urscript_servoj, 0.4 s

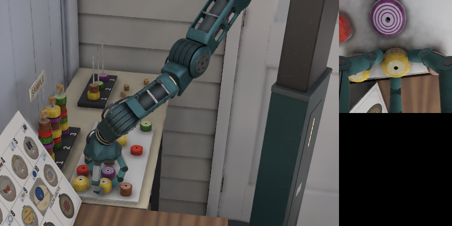R joints -79 42 36 -40 -82 -80, 243 479 32, 0 0 -100, -97 23 0, 41, tips 0 -29 152, 26 15 152, -24 14 153. Torso joints 727. Base. Camera -451 1400 894, 42 -77 -48, -86 -51 6
servoj([-1.3820, 0.7372, 0.6196, -0.7062, -1.4341, -1.4019])
rq_move(184)
set_thumb([0.000, -0.029, 0.152])
set_index([0.026, 0.015, 0.152])
set_middle([-0.024, 0.014, 0.153])
set_torso([0.727])
set_base([0.000, 0.000, 0.0000])

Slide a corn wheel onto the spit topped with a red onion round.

servoj([-1.3830, 0.7273, 0.6486, -0.7049, -1.4494, -1.4133])
rq_move(215)
set_thumb([0.000, -0.023, 0.151])
set_index([0.018, 0.010, 0.150])
set_middle([-0.016, 0.009, 0.149])
